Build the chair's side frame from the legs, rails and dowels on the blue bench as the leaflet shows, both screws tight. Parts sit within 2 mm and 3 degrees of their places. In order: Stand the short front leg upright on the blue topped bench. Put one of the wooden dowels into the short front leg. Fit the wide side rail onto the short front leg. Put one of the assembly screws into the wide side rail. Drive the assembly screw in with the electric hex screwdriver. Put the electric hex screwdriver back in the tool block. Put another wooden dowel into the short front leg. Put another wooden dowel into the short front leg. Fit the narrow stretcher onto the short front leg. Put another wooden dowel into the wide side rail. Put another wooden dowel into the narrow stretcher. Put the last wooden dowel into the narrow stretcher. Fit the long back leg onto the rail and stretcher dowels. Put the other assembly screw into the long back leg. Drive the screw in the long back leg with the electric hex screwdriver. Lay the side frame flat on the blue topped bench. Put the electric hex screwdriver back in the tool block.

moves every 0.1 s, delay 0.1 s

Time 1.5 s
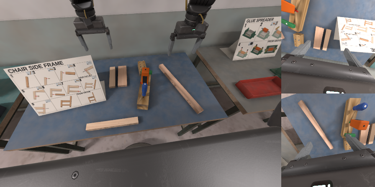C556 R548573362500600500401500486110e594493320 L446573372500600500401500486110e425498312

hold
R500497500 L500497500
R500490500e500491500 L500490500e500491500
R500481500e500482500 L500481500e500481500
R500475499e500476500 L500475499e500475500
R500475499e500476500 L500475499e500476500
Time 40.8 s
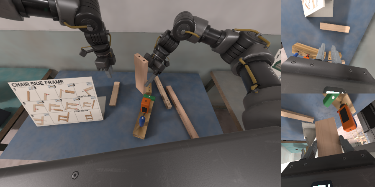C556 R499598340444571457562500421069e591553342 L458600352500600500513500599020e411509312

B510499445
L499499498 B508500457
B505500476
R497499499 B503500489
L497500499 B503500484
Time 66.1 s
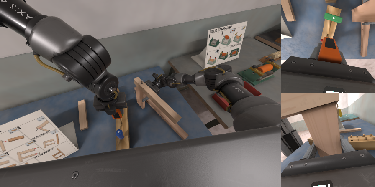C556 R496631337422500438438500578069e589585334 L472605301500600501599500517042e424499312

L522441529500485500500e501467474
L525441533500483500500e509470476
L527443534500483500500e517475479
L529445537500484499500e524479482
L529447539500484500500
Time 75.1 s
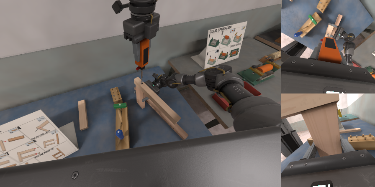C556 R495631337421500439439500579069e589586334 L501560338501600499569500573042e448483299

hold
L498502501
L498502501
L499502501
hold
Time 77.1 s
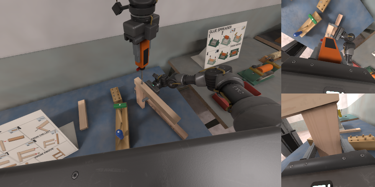C556 R496631337421500439439500579069e590586334 L501561338502600499568500573042e447484300

L500505501
L500505501500502500500
hold
hold
hold
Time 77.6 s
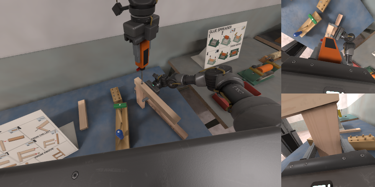C556 R496631337421499439439500579069e590586334 L501561338502600499568499573042e447484300

hold
L500505501
L500505500
L500505500
L500505500499502500500
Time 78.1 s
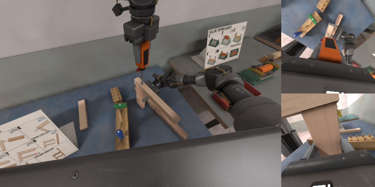C556 R496631337421499439439500579069e590586334 L501562338502600499568499573042e447484300

L500505501
hold
L500505500500502500500
hold
hold
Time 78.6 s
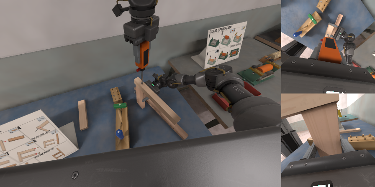C556 R496631337421499439439500579069e590586334 L501562338502600499568500573042e447484301

L500504501500502501500
L500504501
hold
L499505501
hold
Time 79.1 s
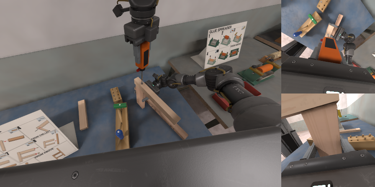C556 R495631337421499439439500579069e590586334 L501562338501600499568500573042e447484301

L499506501
hold
L500505500500502500500
hold
hold
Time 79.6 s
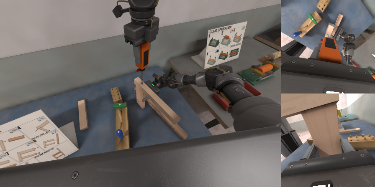C556 R496631337421499439439500579069e590586334 L501563338501600499567500574042e447485301

hold
L500505501
hold
L500505501500503500500
hold
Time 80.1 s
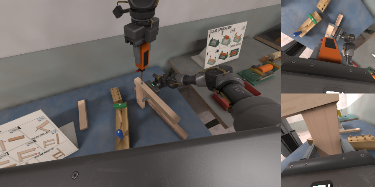C556 R496631337421499439439500579069e590586334 L501563338501600499567500574042e447485301

L500505501
hold
L500505501
hold
hold
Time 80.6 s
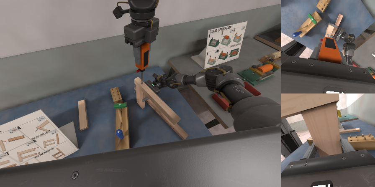C556 R496631337420499439439500580069e590586334 L501563338501600499568500574042e447485301

L500505501500503501500
hold
hold
L499505501
hold
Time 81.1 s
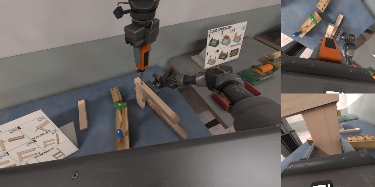C556 R495631337420499440440500580069e590586334 L501564338501600499568500574042e447485301

L499505500
hold
L500505501499503500500
hold
hold
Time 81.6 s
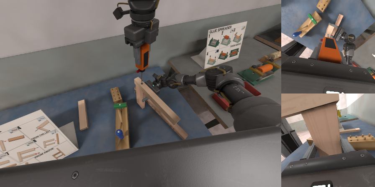C556 R496631337420499440440500580069e590586334 L501564338501600499567500574042e447485302

L500505500500503499500
hold
L500505500500503500500
hold
L501505501501503501500
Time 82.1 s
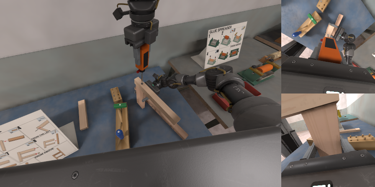C556 R496631337420499440440500580069e590586334 L501564338502600499568499574042e447485302

L500505501
hold
hold
hold
L500505501499503500500
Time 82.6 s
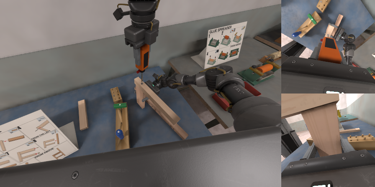C556 R496631337420499440440500580069e590586334 L501564338501600500567499574042e447485302

hold
hold
hold
hold
hold
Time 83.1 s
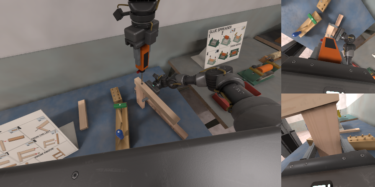C556 R495631337420499440440500580069e590586334 L501565338501600499567500574042e447486302

L500504500500504501500
L500505500500509501500
L499506501501513502500
L499506501501512502500
hold
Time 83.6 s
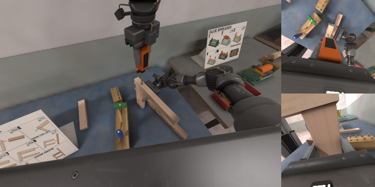C556 R495631338420499441441500580069e590586334 L501565338500600500572500569042e447485302

L499506501500506501500
hold
hold
hold
hold
L499505501500502501500
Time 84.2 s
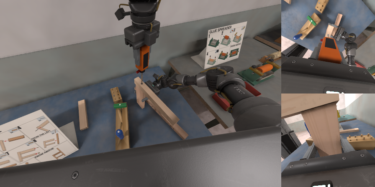C556 R495631338419499441441500581069e591586334 L501565338501600500573500569042e447485302

L499504501500498501500
L499501501500498501500
L499498500
R500499500 L498490499
R500497500498499498500 L496483495500503501500
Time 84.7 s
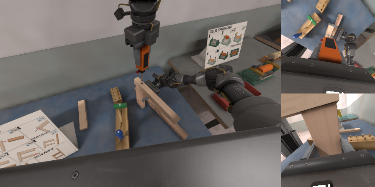C556 R495631337421500439439500579069e590585334 L501565337500600500570500571042e447485301

R501491500495499496500 L487486484500507501500
R500485499491500493500 L478502472500511501500
R499485499484500487500 L470520463500515500500
R498489499476499482500 L467532459499518500500e456505506
R499494500472499479500 L467541459499519500500e461510509
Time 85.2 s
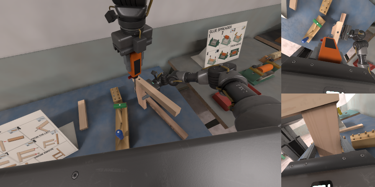C556 R495627337421500438440522577069e591583335 L492566326499600501582500558042e437482299

R501498500471500478500 L470545461499519500500e469514511
R502499499472500478500 L472548463499519500500e476519515
R501499499472500478500 L473550465500519500500e483523517
R500499500472500478500 L475551468500518500500e491526519
R500500500471500478500 L478551471500517500500e498530521
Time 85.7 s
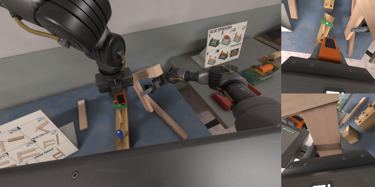C556 R496626337421500438460577551069e592584333 L477590307500600501596500528042e422490305

R500500499472500478500 L484543479499513500500e503529520
R500499499472500479500 L490532487499509500500e505524515
R500499499472500479500 L496519493500505500500
R500500499472500478500 L498509497
R500499499472499478500 L499502499
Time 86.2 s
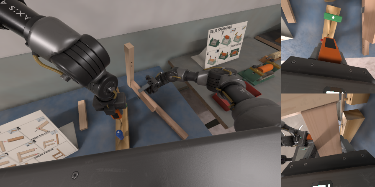C556 R496626337421500438498600503069e592587332 L471608299500600500599500511042e423503314

R500499499472499478500
R500499499472500479500
R500499500473500479500
R500499499472500479500
R500499499472500479500
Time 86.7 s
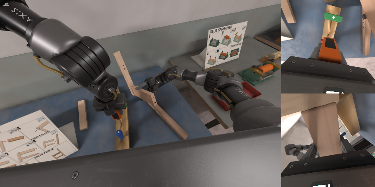C556 R496626337422500438536581454069e590589332 L471608299500600500599500511042e423503314

R500500499472500479500
R500500500473500479500
R500502499472500479500
R500504499473500480500
R500506499477500483500
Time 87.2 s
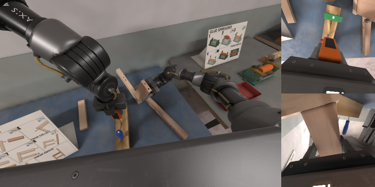C556 R496627337421500438559528425069e587592331 L471608300500600500599500511042e423503314

R500508500483500487500
R500510499491500493500
R500510499
R500507499500500500500
R500503499
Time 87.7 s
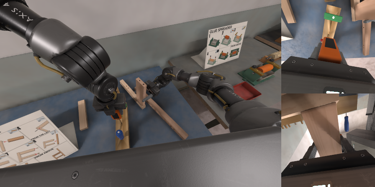C556 R496632337421499438562501421069e583594332 L471608300500600500599500511042e423503314

R500501500
hold
hold
R500500499
hold
hold
R500499500
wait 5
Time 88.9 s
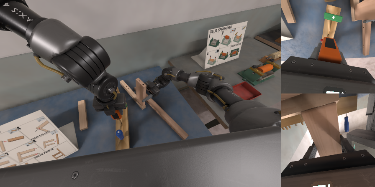C556 R496632337421499438562501421069e582594332 L471608300500600500599500511042e423503314

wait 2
R500500500500500500522 L501501499500498500500
L501504499500497500500
L501507499
L500508499
L500507500
L500505500
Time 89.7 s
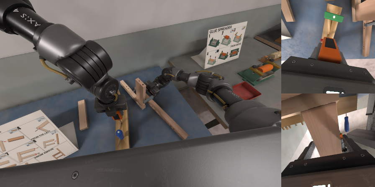C556 R496632337421499438562500421091e582594332 L471611299500600500599500513042e424506316

hold
L500500499
hold
hold
hold
L500504500
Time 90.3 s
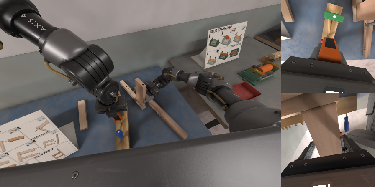C556 R496633337421499438562501421091e582594332 L471613299500600500599500513042e425507317

L500510500
L500518500
L500523500
L500524499
L500521500
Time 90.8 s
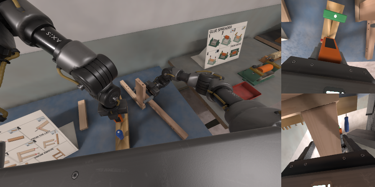C556 R496633337421499438562500421091e582594332 L471621299500600500599500513042e426514320

L500514500
L500507500
L500502499
L500501500500500500526
hold
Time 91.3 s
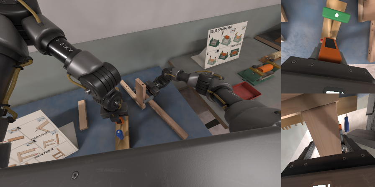C556 R496633337421499438562500421091e582594332 L471626299500600500599500513042e428521322

hold
hold
hold
hold
R503500502 L500495499
R508500505500500499500 L500490500e500487496
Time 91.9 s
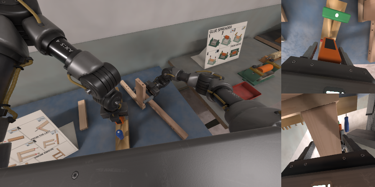C556 R496633337421499438562501421091e582594332 L471627300500600500599500513068e428521323

R516500512 L500479500
R523498518502500498500 L500470499
R523490520508499495500 L500464499
R518481518516499491500 L499463500
R513473517523498486500 L497466506500499500500
